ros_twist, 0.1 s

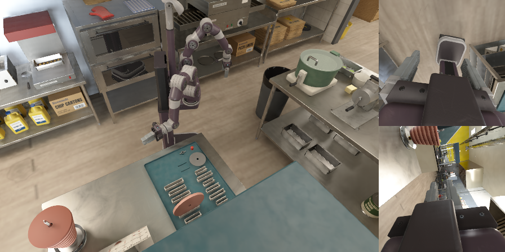R -269 -578 304, -83 -56 -4, -3 -2 100, 22. L 396 187 229, 0 0 -100, 0 -100 0, 94. Base. Camera -70 -1454 1398, 6 66 -75, 100 -9 0

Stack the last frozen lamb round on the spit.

right_twist: {linear: {x: 0.000, y: 0.000, z: 0.000}, angular: {x: 0.00, y: 0.00, z: 0.00}}
right_gripper: {position: 0.022}
left_twist: {linear: {x: 0.000, y: 0.000, z: 0.000}, angular: {x: 0.00, y: 0.00, z: 0.00}}
left_gripper: {position: 0.094}
cmd_vel: {linear: {x: 0.284, y: -0.026}, angular: {z: -0.35}}
